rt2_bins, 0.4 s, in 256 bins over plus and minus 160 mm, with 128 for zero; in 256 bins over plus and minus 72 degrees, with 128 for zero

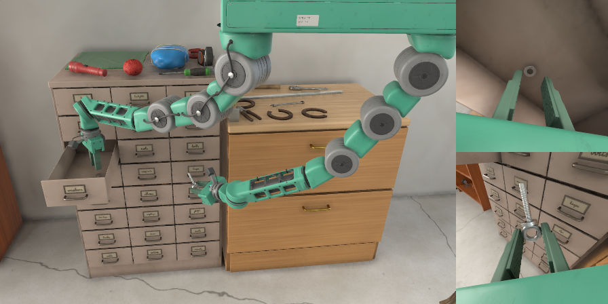R 294 396 610, 68 67 -29, 73 -60 32, 30. L 327 781 682, 0 0 -100, 80 59 0, 33. Base. Camera -991 304 1416, 89 -3 -45, -2 -100 1

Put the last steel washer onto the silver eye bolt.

0 128 128 128 128 128 128 207 128 127 126 128 128 128 174 128 128 128
